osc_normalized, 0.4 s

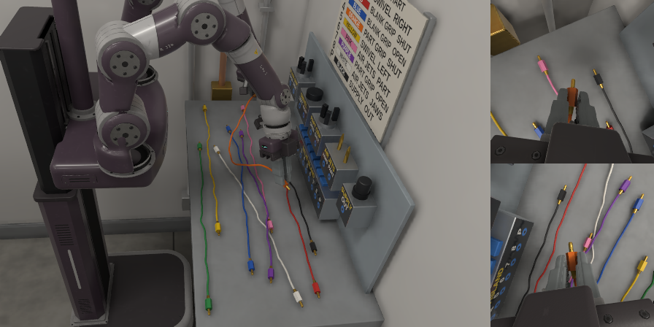R 448 -186 157, 19 -29 -94, -84 -54 0, 15. L 450 274 131, 26 37 -89, 82 -57 0, 15. Base. Camera 175 -955 888, 16 74 -65, 99 -13 9

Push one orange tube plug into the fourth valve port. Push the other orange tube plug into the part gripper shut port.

[0.019, 0.079, 0.146, 0.037, 0.030, 0.444, 1.00, 0.033, -0.476, -0.034, -0.041, 0.035, -0.428, 1.00, 0.000, 0.000, 0.000]
